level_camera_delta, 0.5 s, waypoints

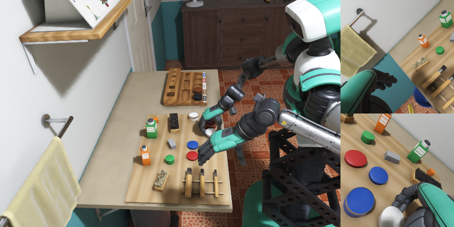R 125 820 995, 0 100 -1, -100 0 9, 45, tips 15 14 124, 24 74 126, 6 74 125, -9 40 63, -21 40 56. L 110 594 585, 0 100 0, 97 0 -26, 96, tips 15 12 123, 21 -106 124, 4 -106 125, -13 -107 122, -28 -104 102. Base. Camera 857, -5 58 81, 100 8 0

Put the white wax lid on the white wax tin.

R459471581500500500485t500517498i499490499m500492498r499501494l500501496 L500500500 B500500500
